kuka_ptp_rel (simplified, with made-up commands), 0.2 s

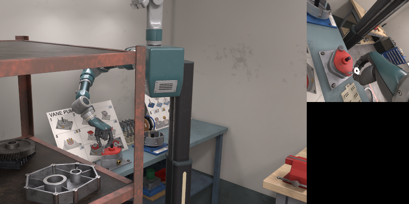R joints 70 55 -112 119 105 -59 -106, 260 -111 121, 2 14 -99, -90 44 5, 17, tips 14 31 124, 23 63 125, 6 63 125, -10 43 56, -22 42 51. Torso joints 899. Base. Camera 570 1433 706, -33 -91 -23, -94 34 3

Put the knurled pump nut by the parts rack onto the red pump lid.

PTP_REL {A1 1.59, A2 -3.49, A3 -0.76, A4 -1.98, A5 1.17, A6 -0.51, A7 -0.59}
GRIP(2.1)
SET_base({forward -7.8, left -1.6, turn_left -2.11})
